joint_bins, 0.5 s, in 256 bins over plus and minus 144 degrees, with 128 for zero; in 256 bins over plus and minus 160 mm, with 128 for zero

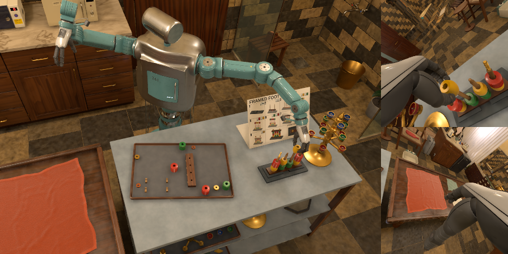R joints 123 58 -54 93 84 -115 31, 445 -363 1315, 0 0 -100, 100 0 0, 96, tips 15 -12 123, 21 106 124, 4 106 125. L joints 81 108 -83 59 103 -47 -6, 262 825 996, 1 0 -100, -72 -69 -1, 30, tips 14 -24 124, 24 -69 125, 6 -69 125. Torso joints 290. Base. Camera 1449 569 2281, -64 -18 -75, -35 94 7

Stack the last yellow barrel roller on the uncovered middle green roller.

128 128 128 128 128 128 128 255 128 128 128 128 128 128 128 128 128 131 125 111 126 139 140 123 39 128 132 129 129 125 129 128 126 129 128 128 128 128
